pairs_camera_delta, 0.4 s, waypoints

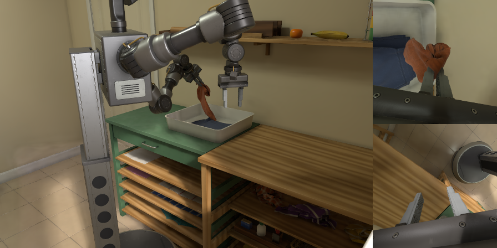R 186 -81 1309, 4 94 34, -99 8 -10, 48. L 91 -250 2011, 59 59 56, 63 -76 14, 7. Base. Camera 704, -4 -94 -34

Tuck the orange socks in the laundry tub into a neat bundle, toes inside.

R: position x=+0 y=+0 z=+0 | L: position x=-31 y=+69 z=-11 rotation rx=-4.6 ry=-2.5 rz=+7.2 grip=+1 | base forward=+0 left=+0 turn_left=+0.0
